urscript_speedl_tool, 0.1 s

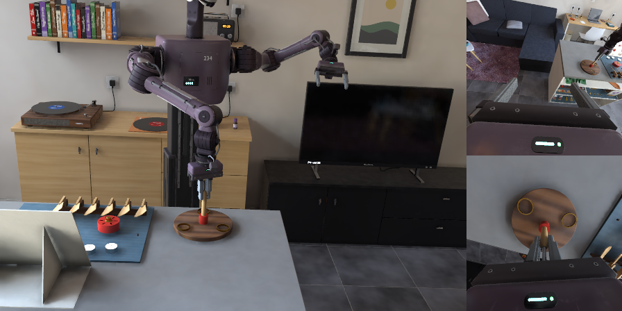R -60 733 1509, 0 100 0, -91 0 -42, 15. L 446 435 2033, -1 53 -85, -100 -5 -2, 110. Base. Camera 855, 2 36 93, 100 -5 0

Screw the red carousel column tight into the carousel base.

speedl(in_tool([0.000, 0.000, 0.000, 0.01, 0.00, 2.05]), a=5) # right
rq_move(255) # right
speedl(in_tool([0.000, 0.000, 0.000, 0.00, 0.00, 0.00]), a=5) # left
rq_move(0) # left
set_base([0.000, 0.000, 0.00])
